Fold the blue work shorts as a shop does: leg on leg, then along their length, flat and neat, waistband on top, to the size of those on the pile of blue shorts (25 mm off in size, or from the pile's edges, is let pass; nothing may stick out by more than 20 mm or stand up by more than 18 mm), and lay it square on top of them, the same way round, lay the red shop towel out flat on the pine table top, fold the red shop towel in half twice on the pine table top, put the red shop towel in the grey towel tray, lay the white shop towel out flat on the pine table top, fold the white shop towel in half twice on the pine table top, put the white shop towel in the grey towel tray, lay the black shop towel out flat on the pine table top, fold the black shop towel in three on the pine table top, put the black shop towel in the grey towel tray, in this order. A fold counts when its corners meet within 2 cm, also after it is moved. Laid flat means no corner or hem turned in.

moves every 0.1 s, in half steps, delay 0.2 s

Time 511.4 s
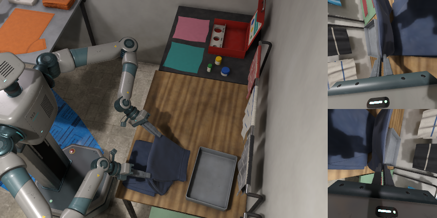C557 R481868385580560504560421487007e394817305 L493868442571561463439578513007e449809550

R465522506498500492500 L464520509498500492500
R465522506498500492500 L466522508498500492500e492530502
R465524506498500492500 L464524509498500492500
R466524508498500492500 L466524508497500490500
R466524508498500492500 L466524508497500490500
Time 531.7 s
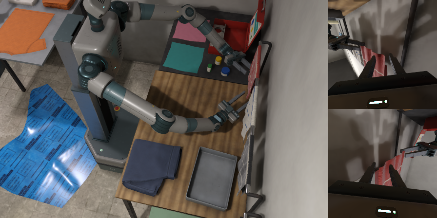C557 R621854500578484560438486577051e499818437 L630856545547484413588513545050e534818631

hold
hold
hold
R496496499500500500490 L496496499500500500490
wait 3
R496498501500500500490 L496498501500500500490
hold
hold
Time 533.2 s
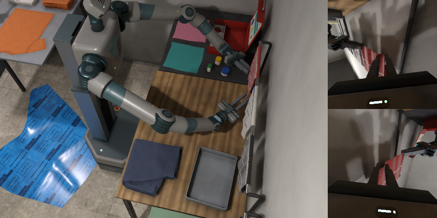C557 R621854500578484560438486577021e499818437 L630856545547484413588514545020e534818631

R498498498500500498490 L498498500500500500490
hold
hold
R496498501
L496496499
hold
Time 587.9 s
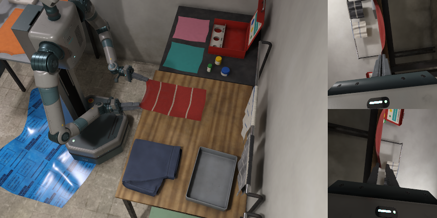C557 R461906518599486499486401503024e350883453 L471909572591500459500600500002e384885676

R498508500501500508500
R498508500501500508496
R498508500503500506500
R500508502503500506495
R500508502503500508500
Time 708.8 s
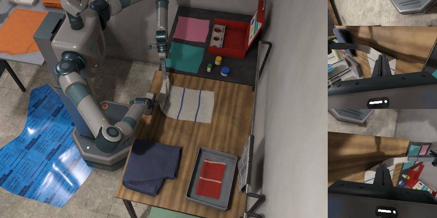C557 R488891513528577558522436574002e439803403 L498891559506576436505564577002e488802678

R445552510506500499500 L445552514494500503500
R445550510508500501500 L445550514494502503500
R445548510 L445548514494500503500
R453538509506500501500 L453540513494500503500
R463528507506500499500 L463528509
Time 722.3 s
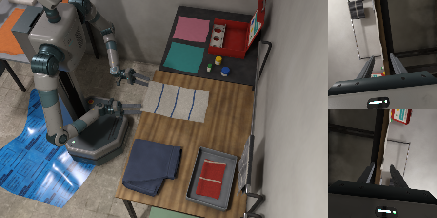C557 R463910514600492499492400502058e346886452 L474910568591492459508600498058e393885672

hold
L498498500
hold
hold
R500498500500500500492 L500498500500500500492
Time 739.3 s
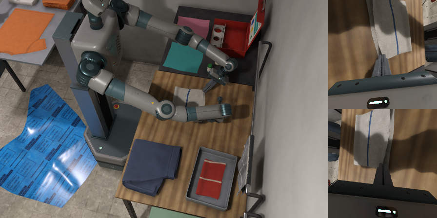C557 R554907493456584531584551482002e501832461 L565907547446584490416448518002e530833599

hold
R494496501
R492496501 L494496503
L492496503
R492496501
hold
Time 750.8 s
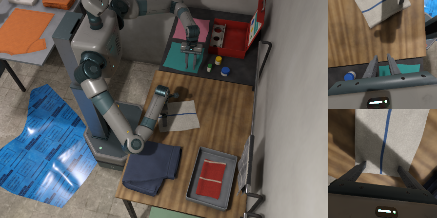C557 R495910499500600500508500400120e459855423 L542878571499598479402503521035e516826665

R444502520500528502500e498504500
R444502518500524502500e500500500
R444502518500520502500e502496500
R442502516500516500500e502498500
R442502516500516500500e504496499
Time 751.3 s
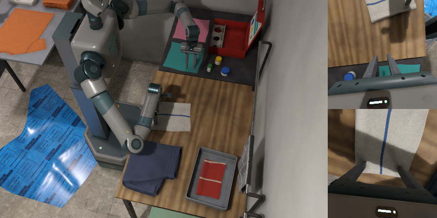C557 R486910503500600500491500400120e459856423 L542878571499598479402503521035e516826665

R442502516500516502500e506496501
R442502516500516502500e503502504
R443502514500514502500e497510506
R443502514500512500500e499508506
R451502511e505502503
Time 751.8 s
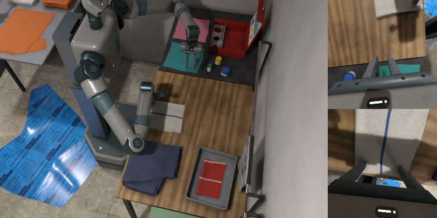C557 R475910506500600500480500402120e460856424 L542878571499598479402503521035e516826665

R461502507e508494501
R474502504e506494499
R486502502500500502500
hold
hold
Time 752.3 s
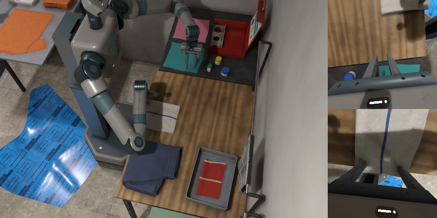C557 R467910508501600500476500403120e461855425 L542878571499598479402503521035e516826665

hold
R496488501501500504500
R496474501501498506500e525472494
R500462500504496512500e541450490
R502458500504494516500e543444488
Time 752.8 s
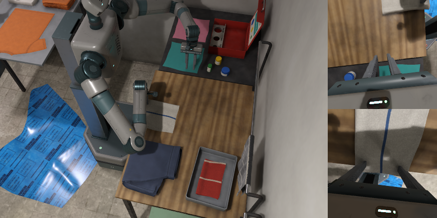C557 R467908508498600500476500403120e462854425 L542878571499598479402503521035e516826665

R502468500e527460490
R500482500
hold
hold
hold
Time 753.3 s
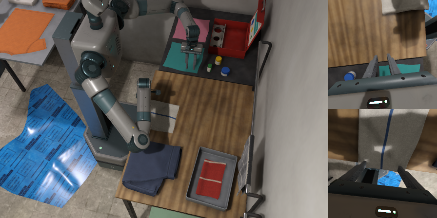C557 R467903508492600502479500402120e467847423 L542878571499598479402503521035e516826665

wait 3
R500500498
hold
hold
R498500500
R498500500
hold
hold
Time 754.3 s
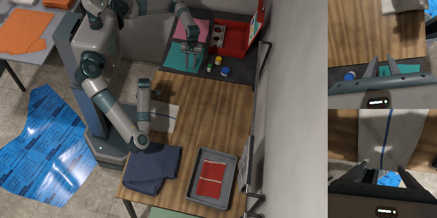C557 R468904508492600502479500402120e467847423 L542878571499598479402503521035e516826665

B497499500
B490495500
B478489500
B466483501
B456478501
B448474501
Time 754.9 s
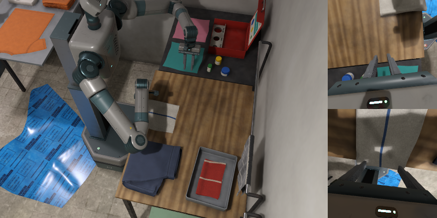C557 R460904506491600502479500402120e459847421 L534879569498598479402503521035e508826663

B443472500
B441470501
B441470501
B443472501
B448475500
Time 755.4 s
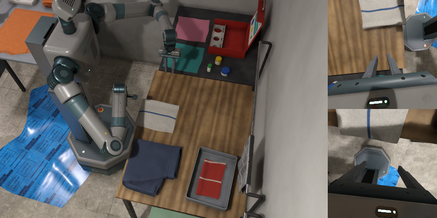C557 R428904498492600502479500402120e428847413 L502878562499598479402503520035e476826655

B456478500
B466482500
B476488500
B488494500
hold
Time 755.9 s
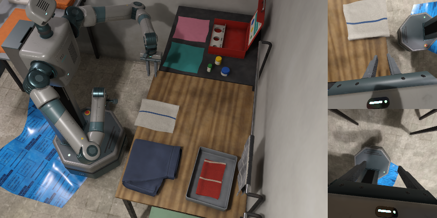C557 R405904492492600502479500402120e405847407 L479878555499598479402504520035e453826649

hold
hold
hold
hold
hold
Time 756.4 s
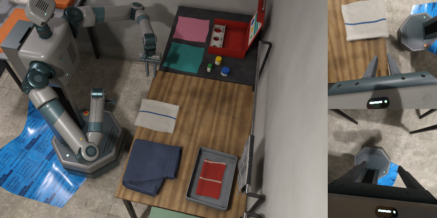C557 R405904492491600502479500402120e404847407 L479878556499598479402503520035e452826649

hold
hold
R512504496499494496497 L497504496499500494500
R527508494501486490492 L495510493498500486504
R547514490500474484500 L492518489495500478500
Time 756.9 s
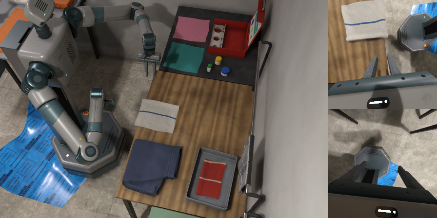C557 R405904492492600502480500402117e404847407 L478878555499598479402504520035e452826649

R559518486499466480495 L494526485494500471503
R567520485499462478500 L494530483492500467500
R567522485501460476494 L493534481493500465503
R567520485501460474500 L491536479493502465500
R561520486501460474496 L489536477494502467500
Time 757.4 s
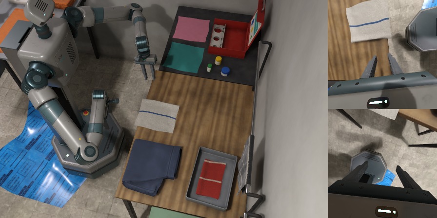C557 R416908489505600501502501400101e404844405 L477884553518595475405524520045e448831652

R551516487495464474500 L487534481492502469500
R541514491489466475496 L488530483492500473503
R533510494481468476500e525496519 L486528488495500474500
R530510496477468477496 L483526490495500476500
R527508494475468475500 L477526491495500476500
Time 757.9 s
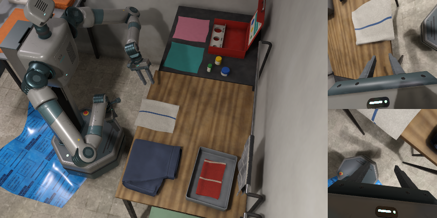C557 R427911487522598500528494404093e404842403 L475891549538588471412544519048e443840653

R526510495475468475496 L471526492495500478500
R524510495475468475500 L467528492495500478500
R524510495475470477496 L467528492495500478504
R524510495475470477500 L467528492495500478500
R522508495475470477496 L465528493495500476500
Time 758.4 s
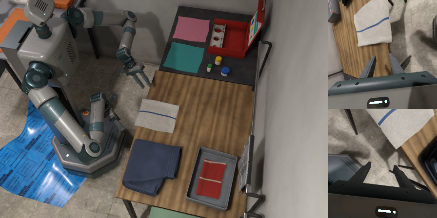C557 R433914486539591490546471416081e409843409 L470897547551579468421558517052e435849653

R522508495475468475500 L466526490495500476500
R520506495475468475496e519500520 L466526490495500478500
R518504496475468475500e519500520 L470522490495500478500
R518504496477470477497e519498520 L472522490495500478503
R516502496477470477500e513502519 L479520491495500476500
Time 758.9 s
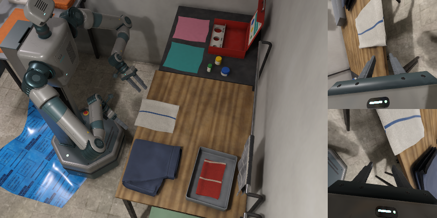C557 R438916485557581485556448435073e413844414 L464903545563569465431571515052e426858653

R516502498477470475500e502512512 L482518488495500476500
R516500498476472471500e485526506 L488516485494500473500
R516500500478476469496e470540502 L487518481494500471500
R514498500479478466500e464544501 L489518479494500469500
R514496502479478464500e461544497 L487518478494500467503
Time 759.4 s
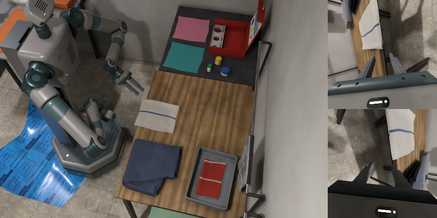C557 R441916485574566486555428458066e412848416 L461907543574555463445582512055e417866652

R513494504479478464500e459540497 L489516477494500467500
R513494506479478464497e459538495 L489514477494500467500
R513494506479478464500e459534493 L491512479492500467500
R513494506477476465500e459530491 L489512479492500467500
R511492507479476464500e458528489 L492508483494500467500
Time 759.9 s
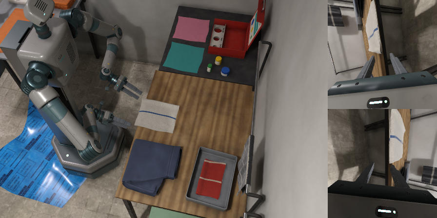C557 R445916485590543490540411477063e404856416 L459910538585535461465593508058e408874648

R511492509479478464500e458526489 L494506483494500467503
R513490508481482462500e457530496 L496502484494500467500
R515486510485488460497e456536504 L500498482492500467500
R517480510486494457500e457542512 L506494481491500465500
R518476512488498457500e460544519 L510490481493500465500
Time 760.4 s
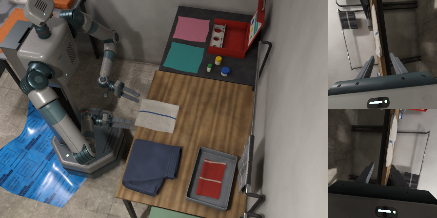C557 R448914487598518499517402495060e395863414 L458912534591511459489599503061e403880643

R521476509490498457500e462542521 L518488484493500465500
R523480505493498459500e464536521 L524488485494502469500
R530488498494500471500e467526510 L533492490495500478500
R531494494e472516502 L535494489
R526496495e481506494 L527496494499500496500
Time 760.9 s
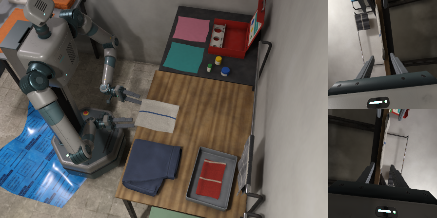C557 R453910488599488500488401502060e387871418 L462910531590488459512599497061e404883636

hold
hold
hold
L498498500
hold
hold
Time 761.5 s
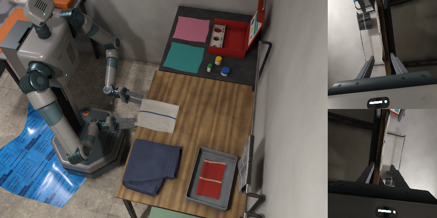C557 R456910488599486500486401503060e385872418 L466910530590487459513599497061e406883635

hold
L500498500
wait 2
R500496502500500500492 L500498500500500500491
R500494502500500502483 L500496500500500500482
hold
R500494500500500502492 L500494500500500502492
hold
R502496498500500500491 L500496500500500502491
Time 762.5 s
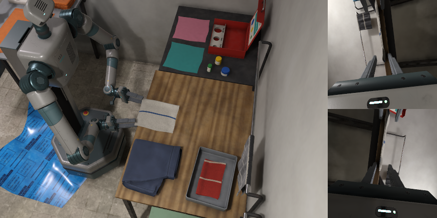C557 R456909488599487500487401503035e385872417 L466910530590487459513599497035e406883635

L500496500
R502496500500500502491 L502496500500500502491
R500498500
R500498500500500502493 L500498500500500502493
L500500500
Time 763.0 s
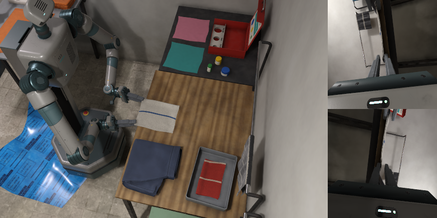C557 R457909488599488500488401503017e385871417 L466909530591488459512599497017e406883635

R500500500500500502495 L500500500500500502491
R500500500500500502491 L500502500
R500500500
R500500500
hold
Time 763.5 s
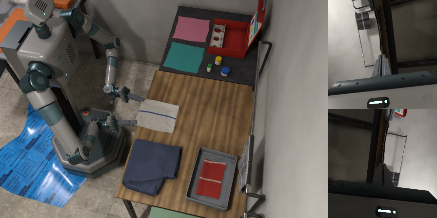C557 R457909487599490499490401502003e385871417 L467910530591489459510599498002e406883635

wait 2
R500496500501500508500 L500496500503500508500
R500492500504500516500 L502492500504500518500
R502486500506500527500 L504488499506500527500e515484520
R502482500509500535500 L502482500507500535500
R504480499509500541500e515458460 L502480498507500539500
R502478500510500543500e519454461 L502478500510500543500
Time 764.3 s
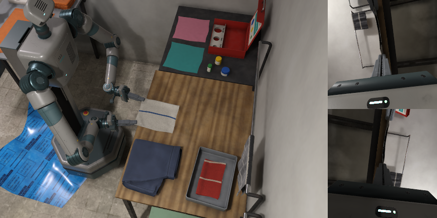C557 R458908487600499499499400500003e386868413 L467909530591500459500600500002e408881638

R504476499510498543500e524452465 L502476498510500543500
R504476499510500543500e526452466 L504476499510500543500
R504476499510500543500e528450470 L504474497508500543500
R504474499510500543500e533446473 L504474497508500543500
R504472499510500543500 L504472497510500543500
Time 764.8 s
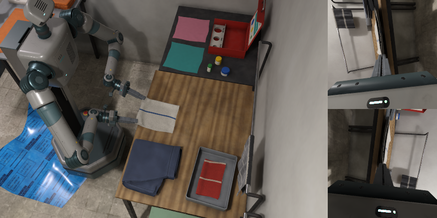C557 R459904487594533501533406493003e390858406 L469904530586532461468594507002e415876641

R504470499510500543500 L504472497510502543500
R504468499510498543500 L504468497510502545500
R504466499508498543500 L504466497510500545500
R506462499510500543500 L504462497510500545500
R506460499508500543500 L506460497510500543500
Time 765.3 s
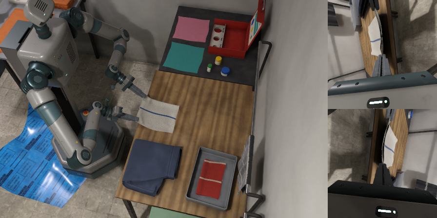C557 R461898487580560504560421487003e397846401 L470898529571560463440579513002e427869638

R506458499510500545500e547414486 L506458499510500543500
R506458499510500545500e545410486 L506458499510500543500
R504456499510500543500e541410489 L504456499510500543500
R504454499509500541500e535416491 L504454497508500543500
R502448500507500539500e531422494 L502446498507500539500
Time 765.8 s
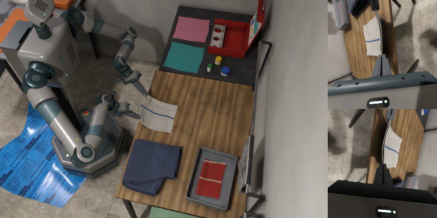C557 R462890486561579508579441483003e407829398 L472891529552579468421559517002e442860631

R502440500507500535500 L502440498507500535500
R502434500506500533500 L502434498506500531500
R502434500506500531500 L502434500506500531500e550444469
R500446500509500535500 L502446500509500535500e551436475
R500464502509500537500 L500464500509500539500e548434482
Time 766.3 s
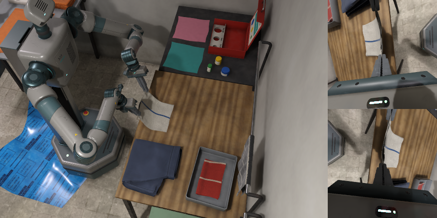C557 R463879486539591513591464480003e412814397 L473879528530591472409536519002e452849625

R498498502509500539500 L500498500509500539500e530456486
R498528502509500537500 L498526500507500537500
R498542500506500527500 L498540500504500528500
R496538501504500518500 L496538501502500518500
R496524501 L496524503
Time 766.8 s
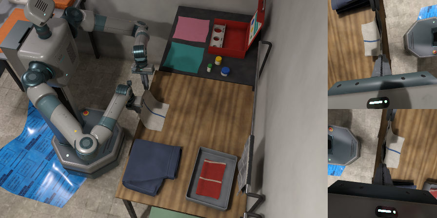C557 R464877486513597518597490479003e415811399 L473877528504597478403509521002e458842621

R496510501501500504500
R498502500
hold
hold
hold
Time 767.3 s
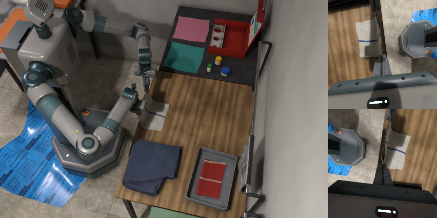C557 R464881486508598520598496479003e415812400 L473881528499598479402504521002e458843621

R504498497501500504500 L506500497501500504500
R512500496503500508500 L513500494503500510500
R521506491504500514500 L523504489504500514500
R529512488504500516500 L530510486504500516500
R530516486502500518500 L532516486502500516500
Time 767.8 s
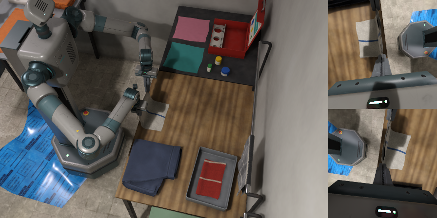C557 R465881485504598521598500479003e416812400 L475881528495598480402500521002e459842619

R533516488502500516500 L535518487502500516500
R531520488502500516500 L533520488502500516500
R529524488504502514500 L533522490504500514500
R527528488504502512500 L529528490504500512500
R525530491504500512500 L529530490504500512500
